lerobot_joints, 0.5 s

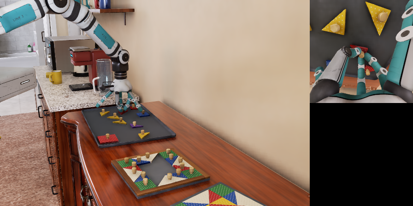R joints -60 61 73 0 47 -22, 389 561 27, 0 0 -100, 14 99 0, 11, tips 0 -14 148, 113 -37 129, 8 11 148, -8 10 148, -113 -36 129. Torso joints 883. Camera 875 -911 499, -21 94 -28, 98 21 -1
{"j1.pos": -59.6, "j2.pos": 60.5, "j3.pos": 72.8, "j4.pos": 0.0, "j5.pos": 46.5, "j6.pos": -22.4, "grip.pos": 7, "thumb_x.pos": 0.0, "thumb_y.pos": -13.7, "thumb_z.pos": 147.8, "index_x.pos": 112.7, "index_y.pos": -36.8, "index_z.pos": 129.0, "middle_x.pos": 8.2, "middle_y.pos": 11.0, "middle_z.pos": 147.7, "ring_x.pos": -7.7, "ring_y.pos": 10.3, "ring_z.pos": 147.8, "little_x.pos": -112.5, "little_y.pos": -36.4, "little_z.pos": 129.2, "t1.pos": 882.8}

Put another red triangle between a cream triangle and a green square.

{"j1.pos": -58.7, "j2.pos": 55.3, "j3.pos": 76.4, "j4.pos": 0.0, "j5.pos": 48.2, "j6.pos": -23.3, "grip.pos": 0, "thumb_x.pos": 0.0, "thumb_y.pos": -9.8, "thumb_z.pos": 145.1, "index_x.pos": 105.1, "index_y.pos": -34.3, "index_z.pos": 135.8, "middle_x.pos": 6.6, "middle_y.pos": 9.6, "middle_z.pos": 145.1, "ring_x.pos": -5.9, "ring_y.pos": 7.9, "ring_z.pos": 145.2, "little_x.pos": -105.8, "little_y.pos": -34.5, "little_z.pos": 135.6, "t1.pos": 882.8}
